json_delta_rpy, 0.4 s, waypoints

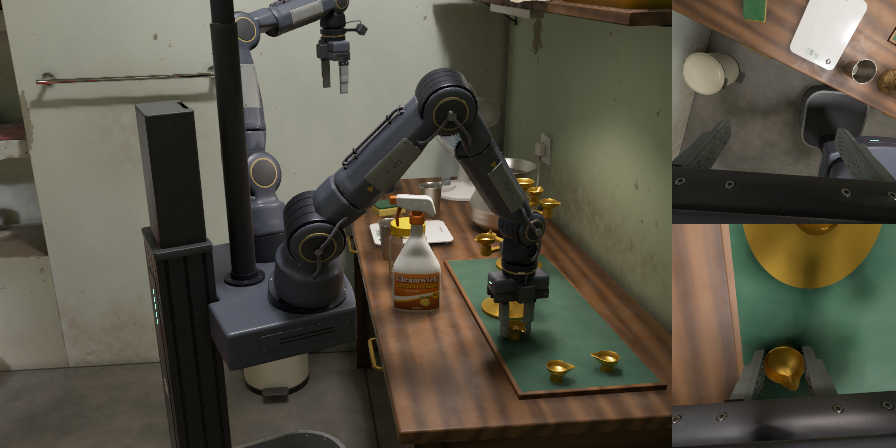R 436 -332 33, 0 0 -100, 97 -24 0, 37. L 372 416 430, 0 0 -100, 0 -100 0, 110. Base. Camera -373 -1369 727, 36 87 -34, 92 -39 -3

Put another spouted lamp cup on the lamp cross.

{"right": {"position": {"x": 11.9, "y": 8.4, "z": 142.9}, "rotation": {"roll": -0.1, "pitch": -0.2, "yaw": 0.8}, "grip": 0.25}, "left": {"position": {"x": -0.1, "y": 0.0, "z": 0.0}, "rotation": {"roll": 0.0, "pitch": -0.1, "yaw": 0.0}}, "base": {"forward": 0.0, "left": 0.1, "turn_left": 0.0}}
